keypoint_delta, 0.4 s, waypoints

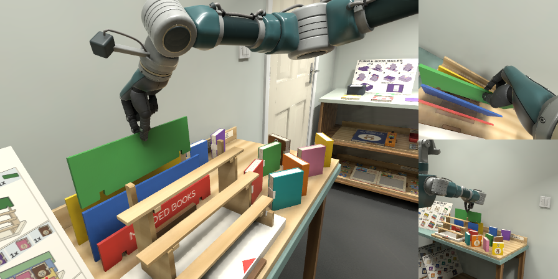R -150 148 469, -2 100 0, -72 -2 69, 0, tips 15 38 124, 17 54 126, 6 44 64, -10 41 57, -21 41 52. Base. Camera 373, -2 34 94, 100 5 0

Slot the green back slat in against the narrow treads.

R561436452507499496501499503t501510496i501489495m500500500r500501499l500501499 B501499500
